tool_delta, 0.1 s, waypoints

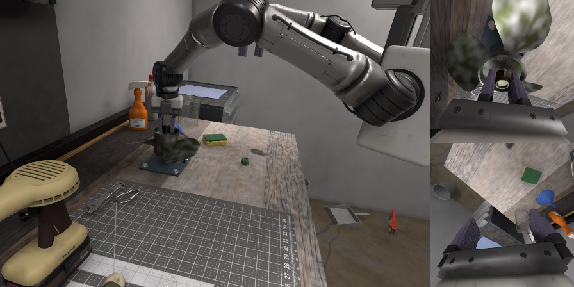R 156 59 1157, 0 100 0, -72 0 -69, 94. L -135 296 822, 0 100 0, 100 0 5, 26. Camera 438, 4 38 92, 100 -9 0

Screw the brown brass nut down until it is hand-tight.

R500500500 L500500500500500557495
